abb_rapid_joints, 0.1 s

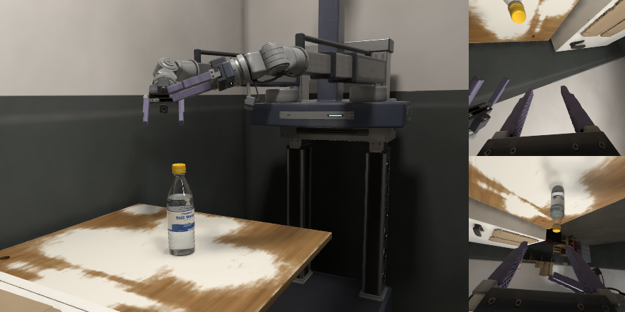R joints 15 84 84 47 -60 -65, 753 -207 1073, 65 48 -59, -59 81 0, 80. L joints -7 125 140 67 -51 -89, 839 -99 1141, 54 -78 -31, 84 48 24, 58. Torso joints 725. Camera 1571 468 1129, -86 -49 -14, -49 87 -2
T_ROB_R: MoveAbsJ [15.3,84.0,84.0,46.7,-60.0,-64.8], vmax, fine, tool0;
T_ROB_R: g_MoveTo 80.0;
T_ROB_L: MoveAbsJ [-7.1,124.6,140.5,66.6,-50.8,-89.3], vmax, fine, tool0;
T_ROB_L: g_MoveTo 57.7;
Set_torso [725.2];

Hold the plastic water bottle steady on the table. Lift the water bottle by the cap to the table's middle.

T_ROB_R: MoveAbsJ [12.4,107.0,107.0,48.6,-64.8,-69.4], vmax, fine, tool0;
T_ROB_L: MoveAbsJ [-6.0,126.8,142.6,75.5,-53.5,-88.6], vmax, fine, tool0;
